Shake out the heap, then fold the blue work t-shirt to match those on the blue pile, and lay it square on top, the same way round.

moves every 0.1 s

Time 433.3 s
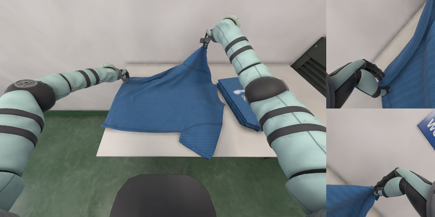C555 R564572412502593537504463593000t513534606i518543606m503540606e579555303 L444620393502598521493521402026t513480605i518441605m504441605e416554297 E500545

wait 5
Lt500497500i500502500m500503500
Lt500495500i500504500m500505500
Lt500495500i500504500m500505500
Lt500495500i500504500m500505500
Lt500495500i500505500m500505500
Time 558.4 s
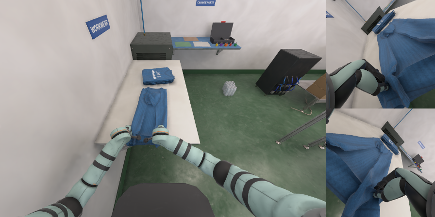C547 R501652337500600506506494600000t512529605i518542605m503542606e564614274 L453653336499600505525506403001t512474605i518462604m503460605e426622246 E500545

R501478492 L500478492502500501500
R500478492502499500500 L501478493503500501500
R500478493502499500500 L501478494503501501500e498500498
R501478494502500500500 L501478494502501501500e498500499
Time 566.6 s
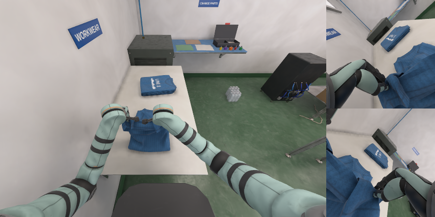C547 R504617343501599511505489599000t512530605i518542605m503542606e562608283 L456617342498599511522511403001t512474605i518462604m503460605e432618263 E500545

R505501519502497500500e521482521 L504500519
R506502523502496501500e519482518 L505501524500502500500
R505502524503495501500e516484514 L505503524
R504503523504495501500e513487511 L504503522500502500500
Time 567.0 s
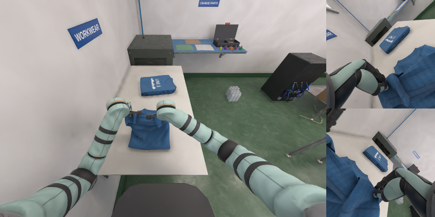C547 R505618351500599514500486599000t512530605i518542605m503542606e569601290 L458618351498599510520510403001t512474605i518462604m503460605e431615269 E500545

R504505521504496501500e510489509 L503504521
R503506520503496501500 L502506521
R503509520503496500500 L502510520501501500500
R502513520503497500500 L501514520
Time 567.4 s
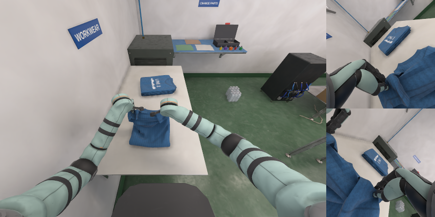C547 R507622363499598519493481598000t512530605i518542605m503542606e572596294 L459622362498599510519510402001t512474605i518462604m503460605e431611275 E500545

R502516519503497501500 L501516519501501500500
R501518517503497501500 L501518517
R501519515503497501500 L501519515501501499500
R501520514503497501500 L501519514
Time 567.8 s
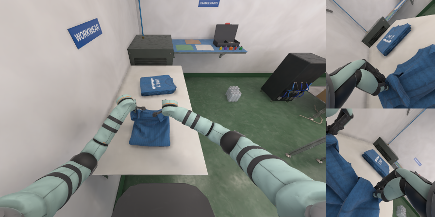C547 R507630370498597522490478597000t512530605i518542605m503542606e572595295 L459630369498599510518510402001t512474605i518462604m503460605e430608279 E500545

R501520513503497500500 L501519513500501500500
R501521511503497500500 L500521511
R501521509502497501500 L500522510501501500500
R501521508502497501500 L501522509501502500500
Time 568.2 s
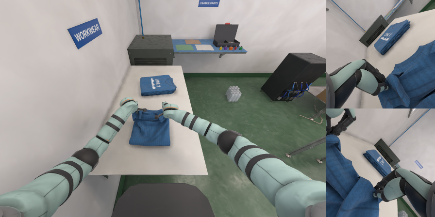C547 R507641377496597526486474596000t512530605i518542605m503542606e569595295 L459641376498599510517510402001t512474605i518462604m503460605e432606282 E500545

R501518506e492498502 L501518506
R500512503501499500500 L500512503
R500505501501499500500 L500506500
hold
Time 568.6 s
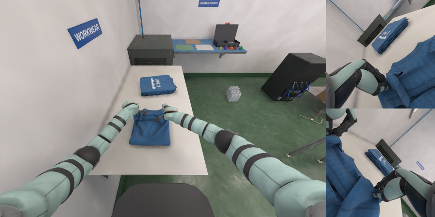C547 R507647379495596527484472595000t512530605i518542605m503542606e567594295 L459647378498599510515510402001t512474605i518462604m503460605e433605283 E500545

R501499498
hold
hold
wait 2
R500498500
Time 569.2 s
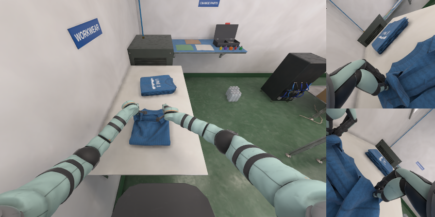C547 R507647379495596527484472595000t512530605i518542605m503542606e567594295 L459647378498599510515511402001t512474605i518462604m503460605e433605283 E500545

hold
hold
hold
R500502498 L501502499
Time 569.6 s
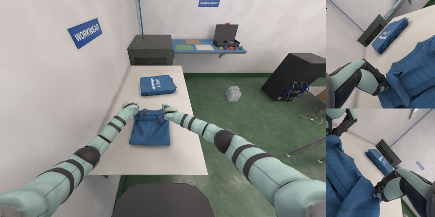C547 R507647379495596527484472595000t512530605i518542605m503542606e566594296 L459648378498599510515511402001t512474605i518462604m503460605e433605283 E500545

R500507498499500500500 L501506499
R500511498 L501510498
R500513498499501500500 L500514498
R500515498499501500500 L500515498
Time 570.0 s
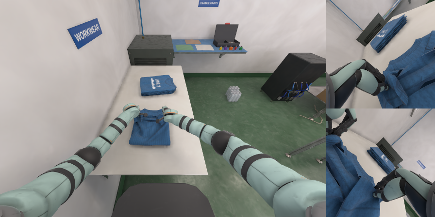C547 R507653379496597526485474595000t512530605i518542605m503542606e564595295 L459653378498599510515511402001t512474605i518461604m503460605e433606282 E500545

R500515498499501500500 L501514498
R500511498499501500500 L501511498
R500507497499500500500 L500508499
R501503498
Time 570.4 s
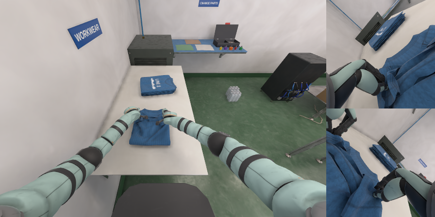C547 R507658379496597524485476596000t512530605i518542605m503542606e560596294 L459658378498599510515511402001t512474605i518461604m503460605e435606283 E500545

hold
hold
L500499498
hold
hold
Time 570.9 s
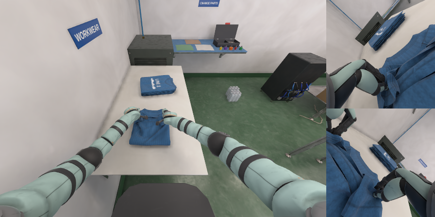C547 R507659379496597524485476596000t512530605i518542605m503542606e560596294 L459659378498599510515511402001t512474605i518461604m503460605e435606282 E500545

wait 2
Rt507544472
Rt506539477i497476485m501488492 Lt506460478i496522486m501511493
Rt502518492i499496497m500502498 Lt503479492i499502497m500496498
Rt500492500i500517501m500514500 Lt501505500i500480502m500480501
Rt500483500i500521500m500517500 Lt500514500i500478501m500478500
Rt500479500i500521498m500520499 Lt500518501i500477499m500480500
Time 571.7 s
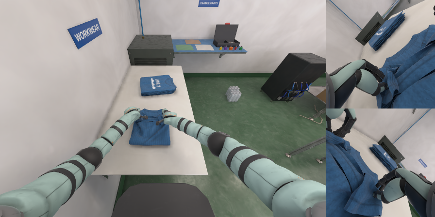C547 R507659379496597524485476596017t513525604i518555606m503554605e560596294 L459659378498599510515511402018t513475604i518446606m503444606e435606282 E500545

Rt500487500i500511499m500512500 Lt500513500i500488499m500491499
Rt500493500i500503500m500505500 Lt500508500i500496500m500497500
Rt500497500 Lm500501500
Rm500499500
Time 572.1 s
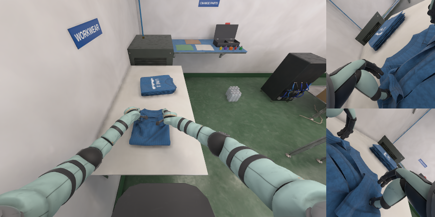C547 R507659379496597524485476596041t512512604i518565605m503565605e560596294 L459659378498599510515511402041t512488604i518435605m503435605e435606282 E500545

hold
Lt501500500
Rt501500500 L501498499t501499500
hold
Rt500501500 Lt500498500
hold
R500493498t500501500 L500493499
R500485498499501500500t500501500 L500485499t500499500e494497502
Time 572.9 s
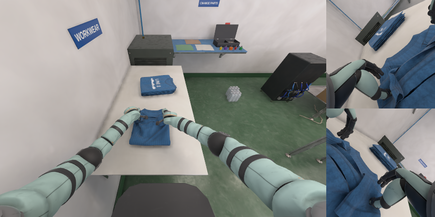C547 R507658379496597524485476596040t513513604i518565605m503565605e560596294 L459658378498599510515510402039t513487604i518435606m503435605e435606282 E500545

R501477498498501500500t500501500 L500476498500500499500
R500470497498501499500e511492507 L500470497
R500469494497502499500 L500470495
R501473490496502499500 L500473492499499500500
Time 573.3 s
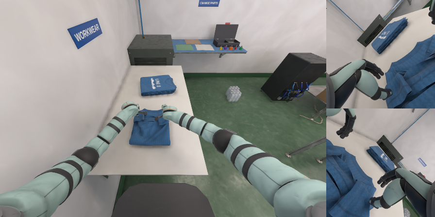C547 R507648378497598521487478597039t513513604i518565605m503565605e566594296 L459648377499599510515510402038t513486604i518435606m503435605e431606282 E500545

R501477483496502500500 L500477483
R501480475496503500500 L499481473498499500500
R501483467496503499500 L499483466498498500500
R502486463496503499500 L500486462
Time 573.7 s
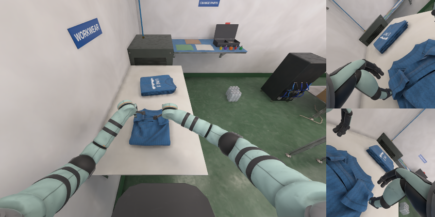C547 R507638367499599515491485598039t513514604i518565605m503565605e571597293 L459638366499600508517508402038t513486604i518435606m503435605e429610275 E500545

R501490464495503500500e508511489 L500491463498498500500
R501495466496502500500e506511489 L500495465
R501499467496502499500e504513487 L500498467498499500500
R501500468496502499500e503513486 L500500467497499500500
